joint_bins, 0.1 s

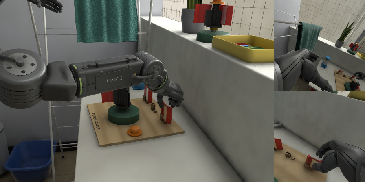R joints 60 32 -51 52 67 -46 20, 719 -249 931, 8 38 -92, 100 -9 5, 22, tips 13 22 104, 20 57 105, 6 57 105, -8 34 55, -18 32 49. L joints -11 71 40 138 80 -62 91, 431 266 1209, 36 -78 -51, -90 -44 5, 81, tips 13 10 103, 18 -89 104, 3 -89 105, -11 -90 102, -24 -88 86. Torso joints 758. Base. Camera 354 -866 1257, 36 86 -37, 92 -38 1

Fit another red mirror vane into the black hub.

128 128 128 128 128 128 128 51 128 128 128 128 127 128 128 127 128 128 128 128 128 128 128 128 128 128 128 128 128 128 255 128 128 128 128 128 128 128 128 128 128 128 128 128 128 128 128 128 128 128
